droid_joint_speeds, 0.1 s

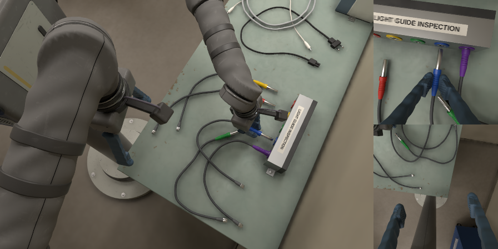R joints 111 40 -78 116 -112 132 -146, 392 -139 327, 0 0 -100, 0 -100 0, 124. L joints 88 10 -103 70 -126 83 -159, 670 14 38, 29 1 -96, -31 -95 -10, 11. Camera 570 -287 829, -13 33 -93, 98 21 -7

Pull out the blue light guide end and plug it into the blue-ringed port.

[0.00, 0.00, 0.00, 0.00, 0.00, 0.00, 0.00, 0.00, -0.01, -0.08, 0.01, -0.17, 0.04, -0.02, -0.10, 1.00]
